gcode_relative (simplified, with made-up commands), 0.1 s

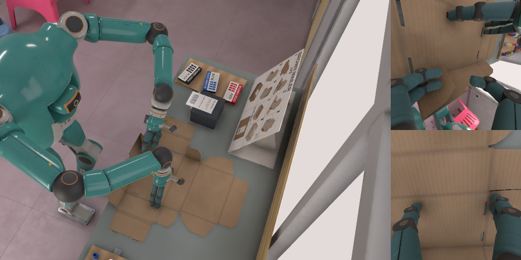R 565 -99 16, 1 0 -100, -1 -100 0, 126, tips 0 -75 145, 12 74 147, -12 74 146. L 457 2 63, -1 -64 -77, 1 -77 64, 46, tips 0 32 129, 12 -31 131, -12 -32 130. Base. Camera 813 -632 1358, -14 52 -84, 93 36 6

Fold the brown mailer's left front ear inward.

T1 G91 G1 X0.0 Y0.0 Z0.0 A0.0 B0.0 C0.0 S117.4
T2 G91 G1 X-6.1 Y-5.3 Z-2.9 A0.0 B0.0 C0.0 S45.9
